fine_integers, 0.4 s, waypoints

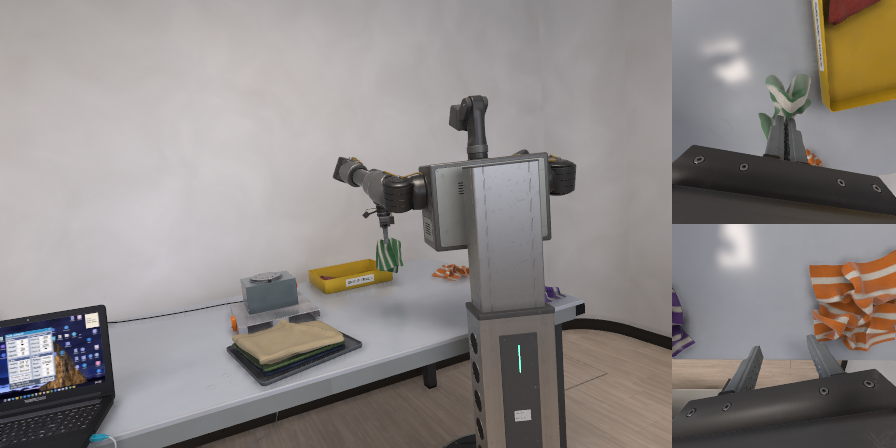R 572 -153 117, 0 0 -100, 82 57 0, 62. L 578 264 228, 0 0 -100, 100 -9 0, 4. Base. Camera -1228 448 545, 99 2 -12, 1 -99 -11
57185,-15310,11722,14520,27832,-3,6183,57791,26366,22814,23172,21211,-5,358,0,0,0

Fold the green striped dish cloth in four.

57132,-15347,11692,14521,27835,-6,6183,59968,27984,22938,19970,24259,-16,0,-4,0,-2
